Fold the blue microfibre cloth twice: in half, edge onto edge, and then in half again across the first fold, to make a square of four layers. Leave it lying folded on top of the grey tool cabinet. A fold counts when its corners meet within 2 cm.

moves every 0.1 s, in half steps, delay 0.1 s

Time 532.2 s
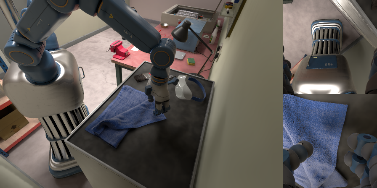C543 R518606350500600499538499407044t500466616i515532618m485532617e450521370 L471573452500600500536500407115t500572616i515429617m485429617e400501475

R527506510501514499500
R513502504501506499500
hold
hold
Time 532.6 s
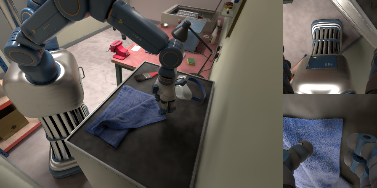C543 R522607352500600499531499405044t500466616i515532618m485532617e453524371 L471573452500600500536500407115t500572616i515429617m485429617e400501475

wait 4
R499498499
hold
hold
hold
R499512499
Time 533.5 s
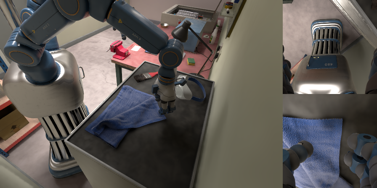C543 R522607351500600499531499405044t500466616i515532618m485532617e452524371 L471573452500600500536500407115t500572616i515429617m485429617e400501475

R497528500
R496542501499498501500
R497550500500496500500
R497552500500496500500
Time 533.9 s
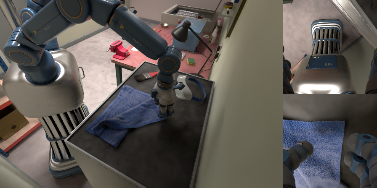C543 R522615352500600499533499406044t500466616i515532618m485532617e455527371 L471573452500600500536500407115t500572616i515429617m485429617e400501475

R499546499
R497534500500498500500
R497520500
R500510500499498499500
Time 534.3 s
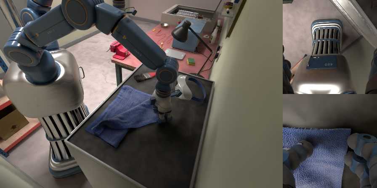C543 R521622352500600499534499406044t500466616i515532618m485532617e456530371 L471573452500600500536500407115t500572616i515429617m485429617e400501475

hold
Rt500500501
hold
R499504499500500500500t500502501i500497500m500497500
R499504501t500505500i500495500m500495500
R497504503i500495500
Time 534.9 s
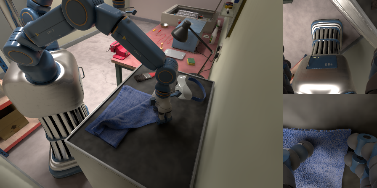C543 R521623352501600499535499406042t500467616i515531618m485531617e456530371 L471573452500600500536500407115t500572616i515429617m485429617e400501475

R496504504t500505500i500494500m500495500
R497504503t500505500i500494500m500495500
R499504504t500504500i500494500m500495500
R497504506t500504500i500494500m500495500
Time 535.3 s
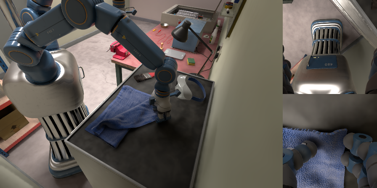C543 R521623353501600499535499406031t500472616i515525618m485526617e456530372 L471573452500600500536500407115t500572616i515429617m485429617e400501475

R497504506t500504500i500494499m500495500
R497504506t500504501i500494500m500495500
Rt500504501i500494500m500495500
R497502503t500504501i500495500m500495500
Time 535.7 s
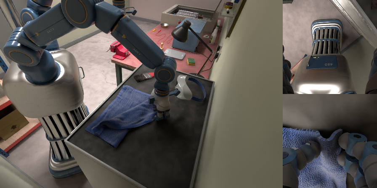C543 R520623354500600499535499406021t500477615i515520618m485521618e456529372 L471573452500600500536500407115t500572616i515429617m485429617e400501475

R497504506t500504501i500494500m500494500
R497504506t500505500i500493502m500494499
R496504504t500505500i500493502m500493502
R497504503t500505500i500492500m500493502
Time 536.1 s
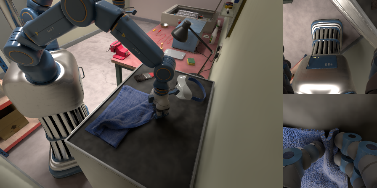C543 R520623356501600499535499406009t500483616i515514620m485515618e456528373 L471573452500600500536500407115t500572616i515429617m485429617e400501475

R497506506t500505500m500492501
R496506507t500505500i500495498m500493499
R497506506t500505500m500494498
Rt500506499i500499499
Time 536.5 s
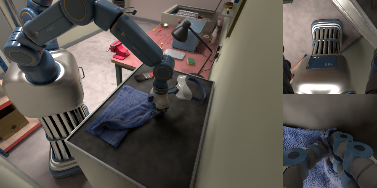C543 R520622356501600499535498406000t500487616i515509620m485510620e455527373 L471573452500600500536500407115t500572616i515429617m485429617e400501475

R497496503t500501499i500501500m500499499
R494486506501496501500t500504498i500497499m500497499
R493470510500488500500t500507496i500493497m500494497
R489454514500480500500t500509494i499491496m500491496
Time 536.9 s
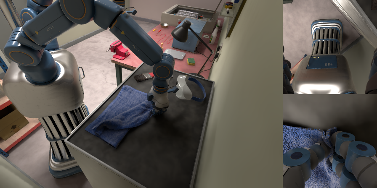C543 R519621357500600499537499407000t500489617i516510621m485510620e454525374 L471573452500600500536500407115t500572616i515429617m485429617e400501475

R482442521500476500500
R476438527500474500500
R470438535501472501500
R463440545501472501500
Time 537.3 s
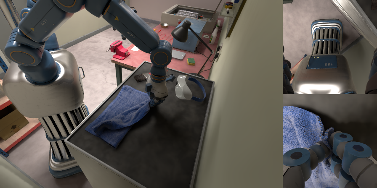C543 R516610361501600499551499414000t500489616i516509620m484508620e449518374 L471573452500600500536500407115t500572616i515429617m485429617e400501475

R458452554500472500500
R452466559500472500500
R449488562501472501500
R449508562500474503500
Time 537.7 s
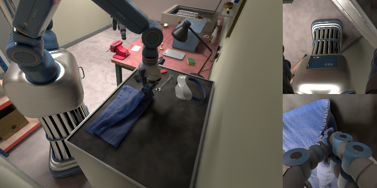C543 R507600373501600499568499427000t500489616i515509620m484508620e439507376 L471573452500600500536500407115t500572616i515429617m485429617e400501475

R452530559500474503500
R458544554500472500500
R466554542500472500500
R475556531501474501500
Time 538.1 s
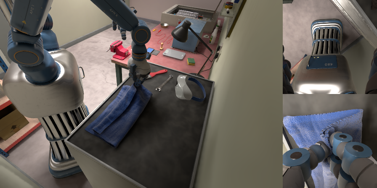C543 R497605386500600499582499443000t500489616i515509620m484507619e435504378 L471573452500600500536500407115t500572616i515429617m485429617e400501475

R482552521501480501500
R489542514500488500500
R492532508500494500500
R494522506
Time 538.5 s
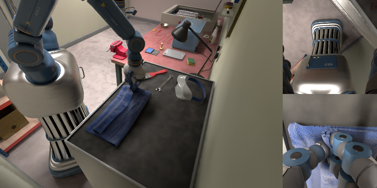C543 R492617391500600500590500456000t500489616i515509620m483507619e440507381 L471573452500600500536500407115t500572616i515429617m485429617e400501475

hold
R500502500
hold
R499500499
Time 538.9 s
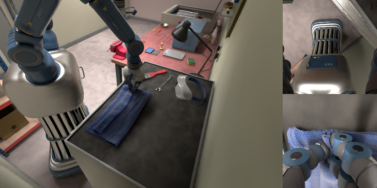C543 R492619392500600500590500457000t500489616i515509620m483507619e440508381 L471573452500600500536500407115t500572616i515429617m485429617e400501475

Rt500508495m502495497
Rt500500498i500500499m502502500
R497498500t500486501i500515501m502517502
R496498501t500477501i500524499m502526500
R496498501t500476500i500525497m501527497
R496496501t500484499m500521497
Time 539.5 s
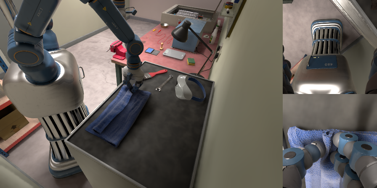C543 R491619392500600500590500457022t500475617i515521620m485519620e440508381 L471573452500600500536500407115t500572616i515429617m485429617e400501475

R497494503
R499492501
R500488500
R501482499
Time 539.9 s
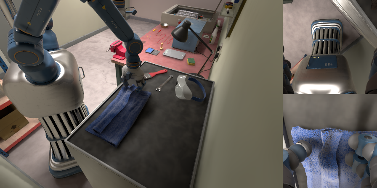C543 R491618392500600500590500457048t500464616i515534617m485534618e439507381 L471573452500600500536500407115t500572616i515429617m485429617e400501475

R503476497501500501500
R504472496506500511500
R506472492510500521500
R513476482513500527500
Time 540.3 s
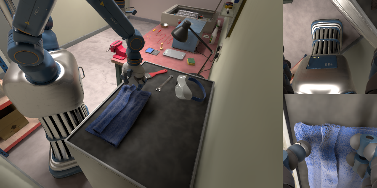C543 R492613392496600502590504457050t500463616i515535617m485536618e438506380 L471573452500600500536500407115t500572616i515429617m485429617e400501475

R520480475514500531500
R518490476516500530500
R513500482513500524500
R507502490507500516500
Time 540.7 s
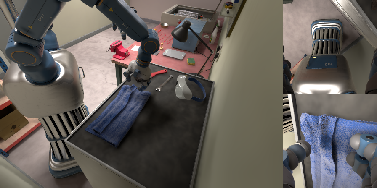C543 R495609387475596512587527458050t500463616i515535617m485536618e445513376 L471573452500600500536500407115t500572616i515429617m485429617e400501475

hold
R497500500500500500500
hold
hold
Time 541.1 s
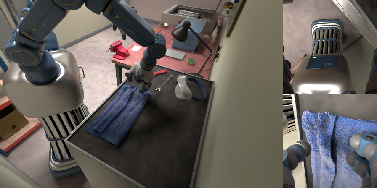C543 R496610386469594515585535459050t500463616i515535617m485536618e448517375 L471573452500600500536500407115t500572616i515429617m485429617e400501475

R496506501
R490514504
R483524508
R479528510
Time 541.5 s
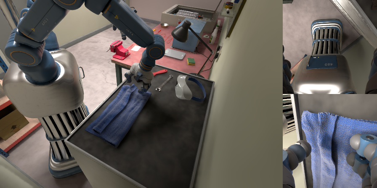C543 R495612387469594515585534459050t500463616i515535617m485536618e448517375 L471573452500600500536500407115t500572616i515429617m485429617e400501475

R479526510
R482520510
R479512510
R476504510
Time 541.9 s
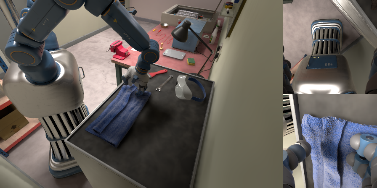C543 R490617389469594515585534459050t500463616i515535617m485536618e448516376 L471573452500600500536500407115t500572616i515429617m485429617e400501475

R473500513
R472500514
R469498514
R469498514
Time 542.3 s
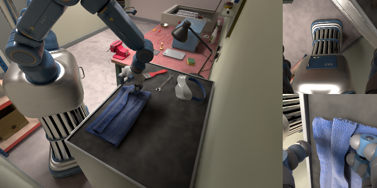C543 R485618392469594515585534459050t500463616i515536617m485536618e445513376 L471573452500600500536500407115t500572616i515429617m485429617e400501475

R469496514
R470494513
R470494513
R470494513
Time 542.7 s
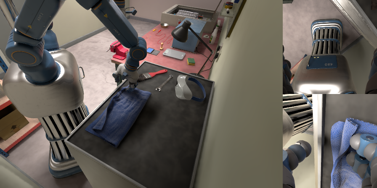C543 R479617394469594515585534459050t500463616i515536617m485536618e442511376 L471573452500600500536500407115t500572616i515429617m485429617e400501475

R470494513
R472492511
R480486508
R487478504500502500500
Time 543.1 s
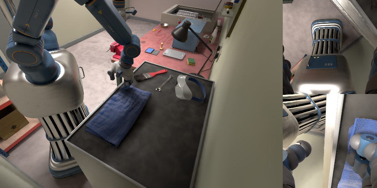C543 R472615398469594515585534459050t500463616i515535617m485536618e438507376 L471573452500600500536500407115t500572616i515429617m485429617e400501475

R494470497497510500500
R497468489496518499500
R497468475496526499500
R499470462496532499500
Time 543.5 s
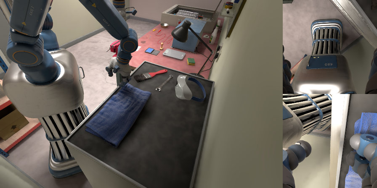C543 R471609396472595516581532451050t500463616i515535617m485536618e432503374 L471573452500600500536500407115t500572616i515429617m485429617e400501475

R499478451493534499500
R499484442492534497500
R497490438492534497500
R496494436493536499500
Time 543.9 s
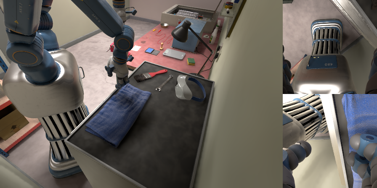C543 R471605387477596517568529432050t500463616i515536617m485536618e427500370 L471573452500600500536500407115t500572616i515429617m485429617e400501475

R497496435494536497500
R497498435494536497500
R496500436492534497500
R496500436492534497500
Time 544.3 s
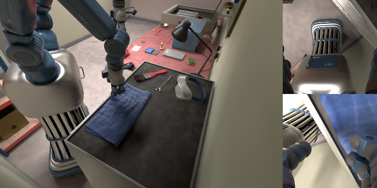C543 R470604371484597518544524414050t500463616i515536617m485536618e421499365 L471573452500600500536500407115t500572616i515429617m485429617e400501475

R496502436493536499500
R496502436493536499500
R496502436492534497500
R496502436492534497500
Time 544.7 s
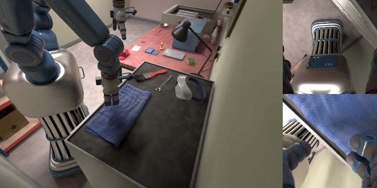C543 R469604359489598517523519405050t500463616i515536617m485536618e419498362 L471573452500600500536500407115t500572616i515429617m485429617e400501475

R496504436493536496500
R496504436493536496500
R496502442493534499500
R496502448493534499500
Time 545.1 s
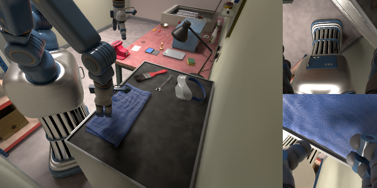C543 R468605343496599513494513401050t500463616i515536617m485536618e418499360 L471573452500600500536500407115t500572616i515429617m485429617e400501475

R499504456492536497500
R499502462492536497500
R497502469494532497500
R497502475496526499500
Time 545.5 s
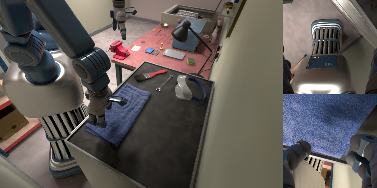C543 R467606334501600508468507405050t500463616i515536617m485536618e418499359 L471573452500600500536500407115t500572616i515429617m485429617e400501475

R499502479496518499500
R499500484496512499500
hold
R499500499
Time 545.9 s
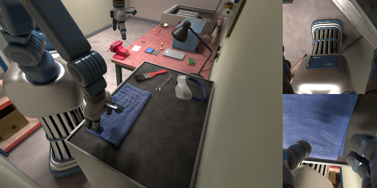C543 R467606330502600505457505410050t500463616i515536617m485536618e418499359 L471573452500600500536500407115t500572616i515429617m485429617e400501475

hold
hold
R499512501
R499526501
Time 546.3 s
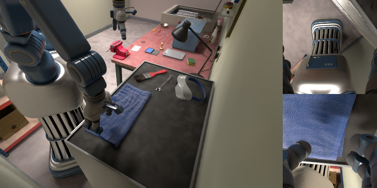C543 R467607330502600505457505410050t500463616i515535617m485536618e419500359 L471573452500600500536500407115t500572616i515429617m485429617e400501475

R499540501500502500500
R497550503
R496552501500502500500
R497546500
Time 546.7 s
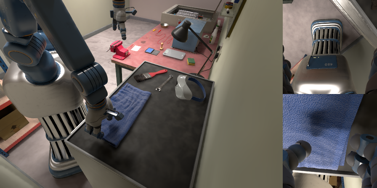C543 R466617330502600505456505411050t500463616i515536617m485536618e426504358 L471573452500600500536500407115t500572616i515429617m485429617e400501475

R499532501500502500500
R500520500
R500510500
hold
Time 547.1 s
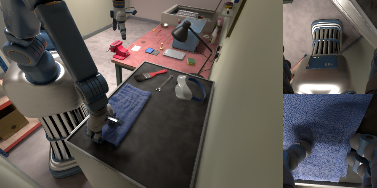C543 R466622330502600505455505411050t500463616i515535617m485536617e429506357 L471573452500600500536500407115t500572616i515429617m485429617e400501475

hold
Ri500501501
Rt500503500i500498501m500497500
R500502503t500505500i500496501m500495500
R503502506m500495500
R503502506t500505500i500495500m500495500
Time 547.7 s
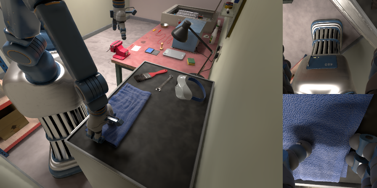C543 R466622331502600505455505411045t500465616i515533617m485533618e429506358 L471573452500600500536500407115t500572616i515429617m485429617e400501475

R503502506t500505500i500495500m500495500
R503502506t500505500i500495500m500495500
R503502506t500505500i500495500m500495500
R503502506t500505500i500495500m500494500
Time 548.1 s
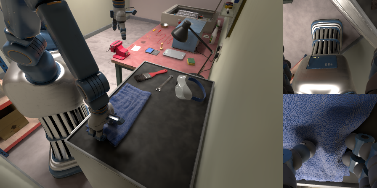C543 R467622332502600505455505411035t500471616i515528617m485528618e430506358 L471573452500600500536500407115t500572616i515429617m485429617e400501475

R503502506t500505500i500495500m500494500
R503502506t500505500i500495500m500494500
R503502506t500505500i500495500m500494499
R503502506t500505500i500495500m500494499
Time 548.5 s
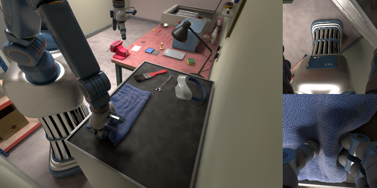C543 R468622333502600505455506411025t500475616i515523617m485523618e430506359 L471573452500600500536500407115t500572616i515429617m485429617e400501475

R501502504t500505500i500495500m500494500
R501504504t500505500i500495500m500495500
R503504506t500505500i500495500m500495500
R503502506t500505500i500495500m500493502
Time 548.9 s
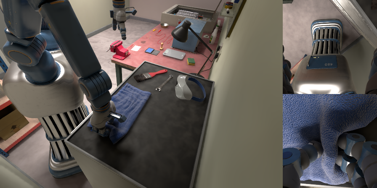C543 R468622334503600505455506411013t500481616i515518617m485517618e430506359 L471573452500600500536500407115t500572616i515429617m485429617e400501475

R501504504t500505500i500494501m500493502
R503504506t500505500i500493502m500491500
R501504507t500501500i500492502
R503502506t500501499m500495499
